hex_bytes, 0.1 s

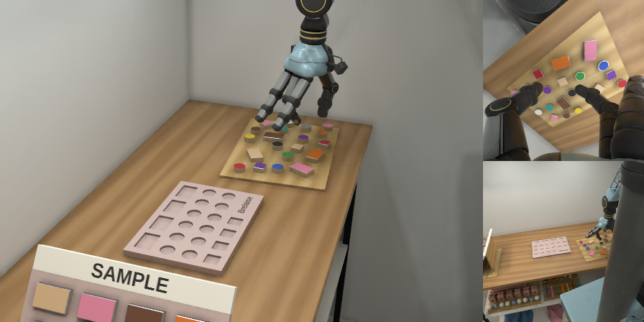R 172 576 1380, 0 100 -1, -80 0 -60, 59, tips 0 -51 176, 30 119 162, 0 32 178, -30 119 162. Camera 694, 1 46 89, 100 -3 0

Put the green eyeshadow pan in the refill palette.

80987B86A7F9801888B178008218008008008008007D2800800800800
